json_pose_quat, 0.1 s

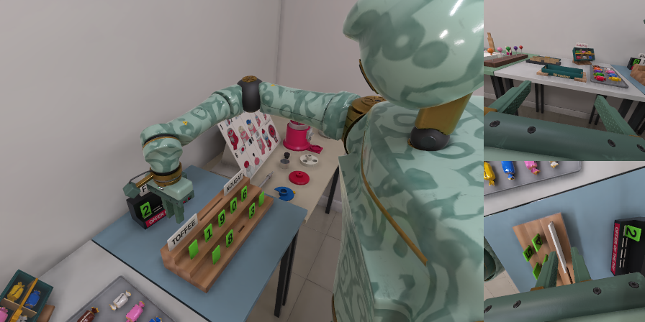R 541 -155 150, 1 -1 -100, 91 -42 1, 24. L 277 376 82, 97 -22 -7, -23 -97 -13, 110. Base. Camera 298 301 645, 13 -82 -56, -99 -16 0
{"right": {"position": [0.541, -0.155, 0.150], "rotation": [0.005, 0.844, 0.537, 0.001], "gripper": 0.024}, "left": {"position": [0.277, 0.376, 0.082], "rotation": [0.029, 0.720, -0.129, 0.681], "gripper": 0.110}, "base": [0.000, 0.000, 0.000]}

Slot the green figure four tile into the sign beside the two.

{"right": {"position": [0.502, -0.130, 0.134], "rotation": [0.001, 0.835, 0.550, -0.001]}}
